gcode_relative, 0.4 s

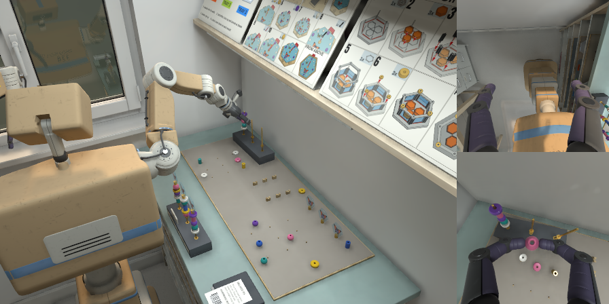R 362 -728 182, 15 -62 -77, -97 -24 0, 18, tips 0 -19 130, 0 16 131. L 398 98 320, 0 0 -100, 0 -100 0, 126, tips 0 75 146, 0 -74 147. Base. Camera -953 -87 1001, 77 -32 -56, -42 -91 -5

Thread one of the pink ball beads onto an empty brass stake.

T1 G91 G1 X8.5 Y-16.6 Z6.0 A-0.3 B0.2 C-1.8 S3.5
T2 G91 G1 X0.0 Y-0.7 Z0.1
